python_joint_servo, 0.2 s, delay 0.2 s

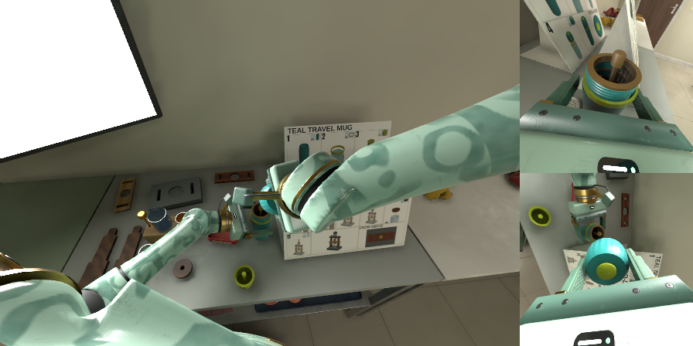R joints 120 2 -115 121 76 -62 -157, 367 93 323, 46 37 -81, 62 52 59, 68. L joints -2 25 -15 96 101 -42 115, 440 144 100, 59 -74 -32, -79 -62 -2, 92. Torso joints 429. Base. Head 22 46. Camera 113 30 668, 65 26 -72, 37 -93 0
right.servo_j([2.102, 0.033, -2.001, 2.117, 1.334, -1.083, -2.749])
right.gripper.move(0.068)
left.servo_j([-0.038, 0.440, -0.264, 1.681, 1.754, -0.738, 2.012])
left.gripper.move(0.092)
torso.move(0.429)
base.move(0.000, 0.000, 0.000)
head.move(0.379, 0.799)

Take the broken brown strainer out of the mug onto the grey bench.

right.gripper.move(0.056)
left.servo_j([0.119, 0.640, -0.395, 1.817, 1.639, -0.917, 2.409])
